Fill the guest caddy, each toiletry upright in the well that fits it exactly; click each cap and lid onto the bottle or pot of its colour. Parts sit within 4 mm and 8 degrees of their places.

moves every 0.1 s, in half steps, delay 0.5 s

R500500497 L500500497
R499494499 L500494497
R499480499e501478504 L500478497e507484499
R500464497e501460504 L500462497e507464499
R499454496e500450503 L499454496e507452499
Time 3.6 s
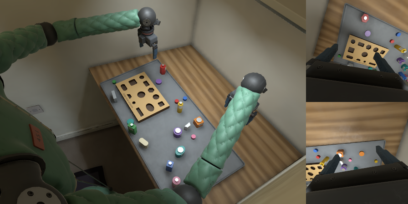C555 R593722383500600500561500421110e525712287 L491716481500600500561500421110e366677470

R499462496e500456503 L499462496e507458499
R499476499e501470504 L499474499e507474499
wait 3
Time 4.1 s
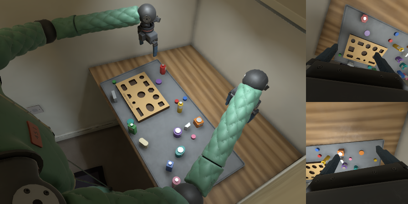C555 R593718383500600500561500421110e525708287 L491712481500600500561500421110e366673470

hold
L499498496
hold
R499498501500498500500
R497496511500496500500e510488510
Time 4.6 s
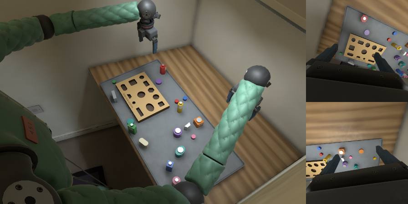C555 R593713383500600500561500421110e525703287 L491707481500600500561500421110e366667470

R493492524500492503500e515480516
R491490534500490503500e522474520
R490486544500488503500e528466526
R488484551499486504500e534458531
R488480554497484506500e536452534
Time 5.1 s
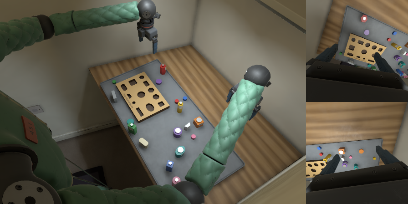C555 R593713383500600500561500421110e525702287 L491707481500600500561500421110e366667470

R485480556497482506500e539446537
R487478555497482506500e541440539
R488476554494482506500e542434540
R493474549494482506500e543428541
R497472545494484506500e542424540
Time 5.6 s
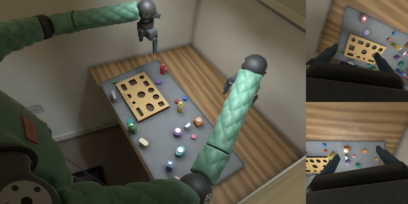C555 R591709395497600498570501428110e531696292 L491707481500600500561500421110e366667470

R503472537491486506500e541418539
R507472530491488506500e539416540
R514470523490492504500e535416536
R520468517491494503500e531418534
R523466512491494503500e529418533
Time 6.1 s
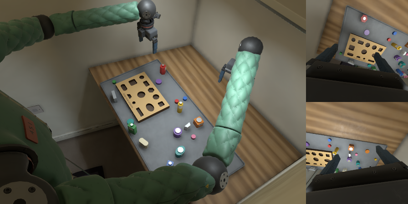C555 R588704410493599492580501440110e541681301 L491707481500600500561500421110e366667470

R525466506494496503500e524424527
R528466500494498503500e520430526
R528466497493500501500e515432527
R528470495e514440523
R526470495497502500500e510448518
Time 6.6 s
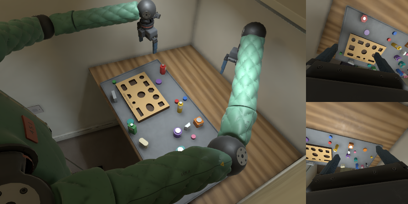C555 R591696417490598482585499448110e551660309 L491707481500600500561500421110e366667470

R524474493497502500500e507452518
R518480493497502500500e503462517
R513484493
R506492494
hold
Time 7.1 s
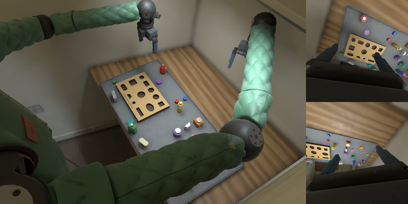C555 R599688418489597477586497449110e557643313 L491707481500600500561500421110e366667470

hold
hold
hold
R499500496
R499500493
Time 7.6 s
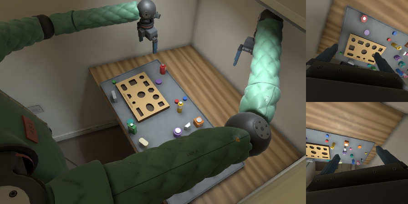C555 R602684417489596475585497448110e559636314 L491707481500600500561500421110e366667470

hold
hold
R499500496
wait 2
L501500499
L506500500501502499500
L516500504503504497500e521516490
L524500510504508496500e530526485
L532502516504510496500e537532481
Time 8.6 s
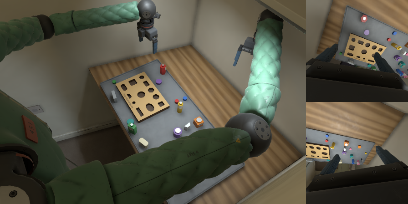C555 R602684417489596475585497448110e559636313 L491707481500600500561500421110e366667470

L538502522506512494500e543534478
L544506524507514493500e550540471
L545512526507516493500e555546465
L546518527507518493500e560552458
L545522529509518494500e561554454
